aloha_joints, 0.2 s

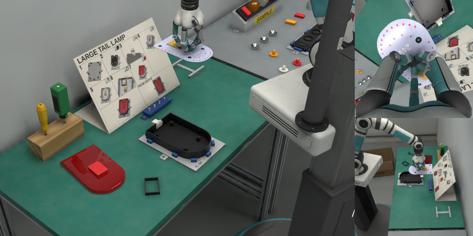R joints -23 19 109 0 52 5, 516 197 297, 0 0 -100, 95 31 0, 13, tips 0 -15 146, 17 -6 146, 7 12 145, -7 13 145, -18 -5 146. Torso joints 780. Base. Camera -697 1049 1140, 65 -44 -62, -55 -84 2
[-0.405, 0.334, 1.900, 0.002, 0.908, 0.087, 0.08, 0.000, -0.015, 0.146, 0.017, -0.006, 0.146, 0.007, 0.012, 0.145, -0.007, 0.013, 0.145, -0.018, -0.005, 0.146, 0.780, 0.000, 0.000, 0.000]

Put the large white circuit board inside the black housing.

[-0.517, 0.267, 1.992, 0.012, 0.888, 0.185, 0.08, 0.000, 0.010, 0.128, -0.019, 0.005, 0.117, 0.001, -0.018, 0.124, -0.001, -0.016, 0.125, 0.018, 0.007, 0.117, 0.780, 0.000, 0.000, 0.000]
